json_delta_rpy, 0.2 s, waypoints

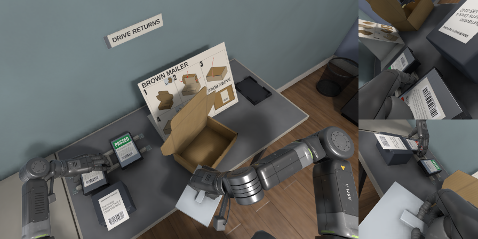R 366 -4 946, -1 0 -100, 73 69 -1, 7, tips 17 30 108, 19 60 110, 6 45 63, -10 43 56, -22 42 51. L 588 387 855, 11 -2 -99, -16 99 -4, 96, tips 15 20 119, 21 -109 123, 4 -114 121, -12 -114 117, -28 -111 97. Base. Camera 192 64 1644, 56 -9 -82, -28 -96 -8

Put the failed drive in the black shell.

{"right": {"position": {"x": 0.3, "y": 0.1, "z": 0.2}, "grip": 0.00, "thumb": {"thumb_x": 1.1, "thumb_y": 19.1, "thumb_z": -13.0}, "index": {"index_x": 6.0, "index_y": -24.9, "index_z": -21.7}, "middle": {"middle_x": 0.0, "middle_y": 0.0, "middle_z": -0.1}, "ring": {"ring_x": -0.3, "ring_y": -0.6, "ring_z": 0.2}, "little": {"little_x": 0.7, "little_y": -0.9, "little_z": 1.8}}, "left": {"position": {"x": 4.0, "y": 0.7, "z": -0.6}, "rotation": {"roll": -0.4, "pitch": 2.2, "yaw": 0.0}, "thumb": {"thumb_x": -0.1, "thumb_y": 0.9, "thumb_z": 0.0}, "index": {"index_x": 0.7, "index_y": -3.8, "index_z": -2.3}, "middle": {"middle_x": 0.1, "middle_y": -0.1, "middle_z": -0.1}, "ring": {"ring_x": 0.1, "ring_y": -0.1, "ring_z": -0.1}, "little": {"little_x": -0.1, "little_y": -0.1, "little_z": 0.0}}, "base": {"forward": -0.3, "left": -0.2, "turn_left": 0.0}}
